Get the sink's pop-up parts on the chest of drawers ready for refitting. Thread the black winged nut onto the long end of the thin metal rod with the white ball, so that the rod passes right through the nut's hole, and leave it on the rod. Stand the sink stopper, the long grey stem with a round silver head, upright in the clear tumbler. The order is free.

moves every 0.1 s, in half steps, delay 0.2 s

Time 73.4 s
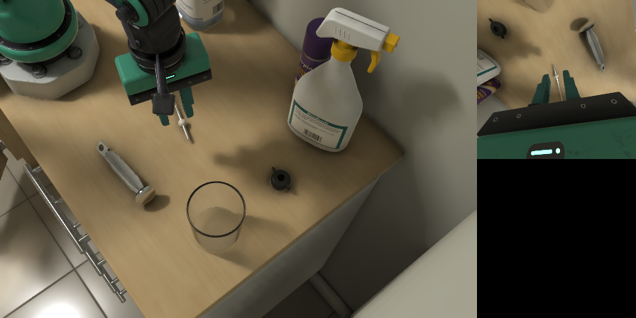C563 R481669352503600498407502464026

R500536506
hold
hold
hold
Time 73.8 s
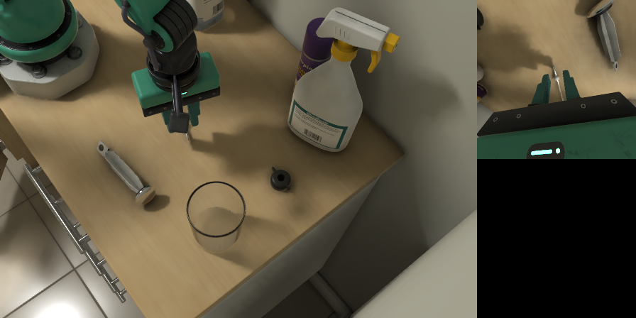C563 R482677354500600500406500465026

R501502499
R504512501
R506524502
R506534505
R504538504
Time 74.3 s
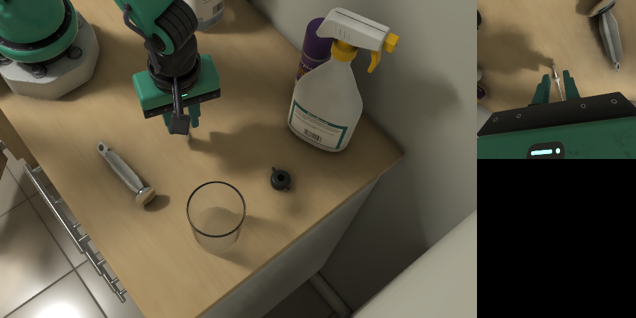C563 R482679354500600500406500465026

R503536503
R501530501
R500520500
hold
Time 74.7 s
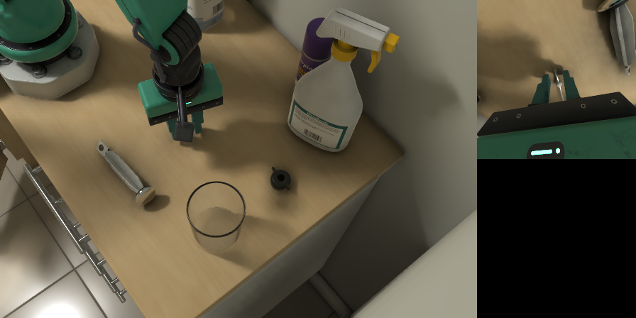C563 R483684355500600500406500465026

hold
R500500500
hold
hold
R500500500500500500474
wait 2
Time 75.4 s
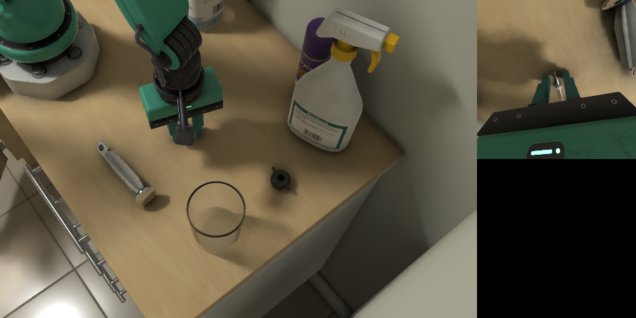C563 R483686355500600500406500465026

hold
hold
hold
R500490500
R501470499500498500500
